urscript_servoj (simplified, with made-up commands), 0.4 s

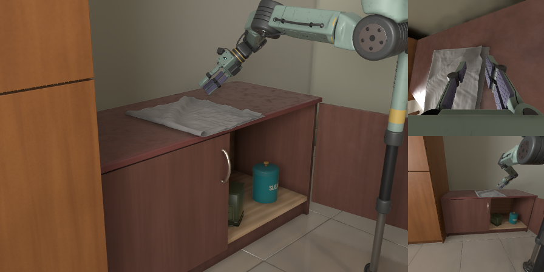R joints 43 95 117 56 116 84 -60, 653 -596 580, 74 8 -67, -46 -68 -57, 40. Torso joints 419. Camera 663 1202 983, 0 -95 -32, -100 0 0
servoj([0.7547, 1.6593, 2.0486, 0.9771, 2.0333, 1.4748, -1.0492])
rq_move(170)
set_torso([0.419])

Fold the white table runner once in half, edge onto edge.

servoj([0.4864, 1.7302, 1.8879, 1.2795, 1.8763, 1.4116, -1.0396])
